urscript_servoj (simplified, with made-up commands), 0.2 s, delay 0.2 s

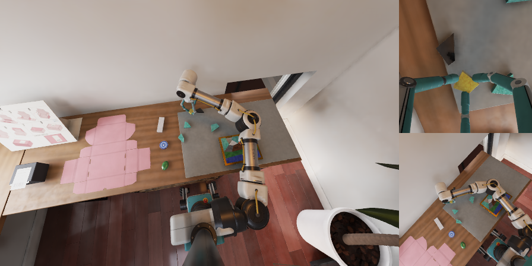R joints 103 19 -81 80 91 -101 -76, 704 -43 920, 1 0 -100, -73 68 0, 27, tips 0 -20 198, 17 10 199, -18 10 199. Torso joints 226. Base. Camera 180 -12 1724, 39 -7 -92, -17 -99 0
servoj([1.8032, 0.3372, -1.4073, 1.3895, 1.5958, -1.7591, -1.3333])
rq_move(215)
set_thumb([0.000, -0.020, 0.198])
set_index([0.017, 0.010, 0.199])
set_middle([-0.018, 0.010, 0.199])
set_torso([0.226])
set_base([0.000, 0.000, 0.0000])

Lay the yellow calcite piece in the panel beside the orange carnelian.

servoj([1.7948, 0.7252, -1.3510, 1.8604, 1.6877, -1.8052, -1.5169])
rq_move(238)
set_thumb([0.000, -0.006, 0.194])
set_index([-0.003, -0.001, 0.191])
set_middle([0.002, 0.000, 0.192])
set_base([0.000, 0.000, 0.0004])
